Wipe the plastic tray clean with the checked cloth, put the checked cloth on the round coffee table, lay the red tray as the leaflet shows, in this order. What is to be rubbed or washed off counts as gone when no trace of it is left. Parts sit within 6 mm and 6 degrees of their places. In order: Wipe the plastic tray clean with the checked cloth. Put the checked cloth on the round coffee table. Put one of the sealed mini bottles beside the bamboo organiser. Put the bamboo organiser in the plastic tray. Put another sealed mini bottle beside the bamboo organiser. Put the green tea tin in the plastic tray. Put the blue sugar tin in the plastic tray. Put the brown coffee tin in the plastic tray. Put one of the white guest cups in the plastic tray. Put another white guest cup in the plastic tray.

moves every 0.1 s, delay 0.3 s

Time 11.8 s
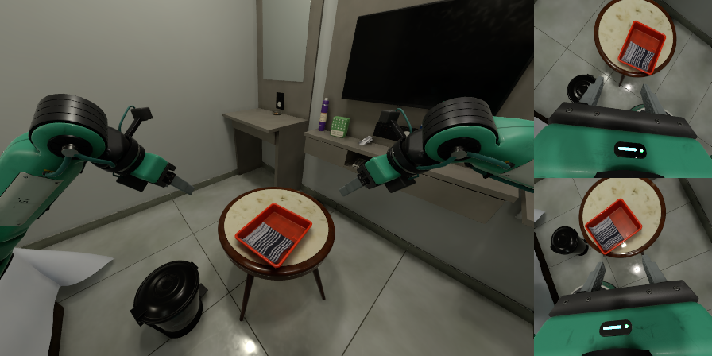C532 R554564342476582552591500542070e648544276 L444563342524582552591500458070e360576297 E500532

B512446543
B513442546
B514439548
B515436551
B515434553
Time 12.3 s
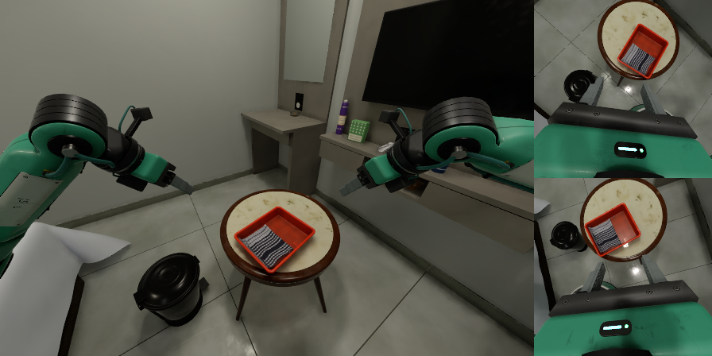C532 R554564342476582552591500542070e647544275 L444563342524582552591500458070e359576297 E500532

B515432555
B516430556
B517429556
B517430556
B516430556
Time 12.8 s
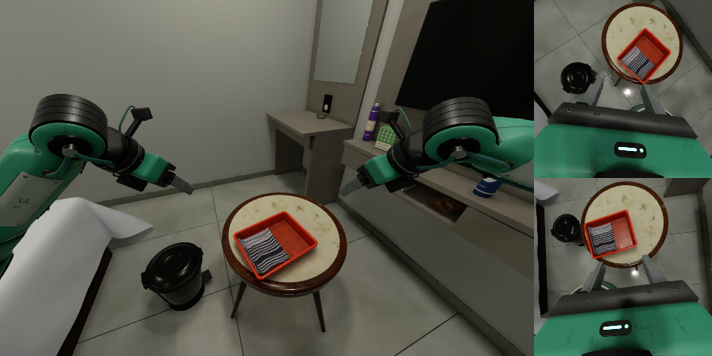C532 R554564342476582552591500542070e646544274 L444563342524582552591500458070e359576298 E500532

B516431555
B515433553
B515436551
B514439549
B513443546
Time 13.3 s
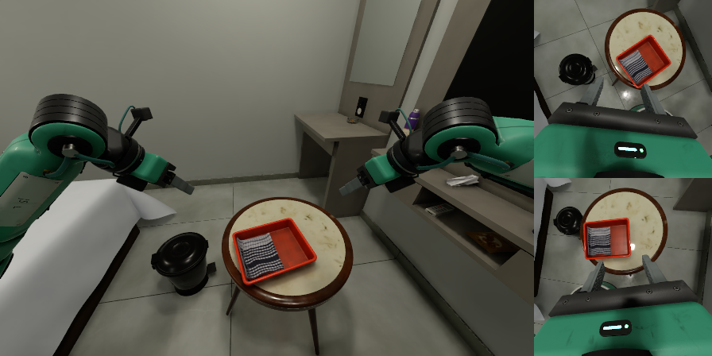C532 R554564342476582552591500542070e646544274 L444563342524582552591500458070e358576298 E500532

B512447542
B511451538
B509456535
B508462531
B507468526
